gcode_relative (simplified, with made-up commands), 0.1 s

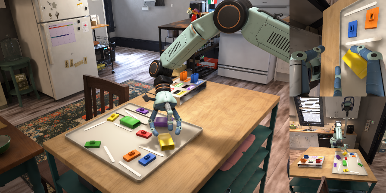R 461 211 85, -50 50 -71, 58 -41 -70, 75, tips 0 -46 146, 39 23 146, -39 23 146. Base. Camera -38 828 574, 64 -65 -40, -73 -68 -6

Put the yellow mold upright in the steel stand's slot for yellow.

G91 G1 X-0.1 Y0.7 Z-2.0 A0.0 B0.0 C0.2 S75.6
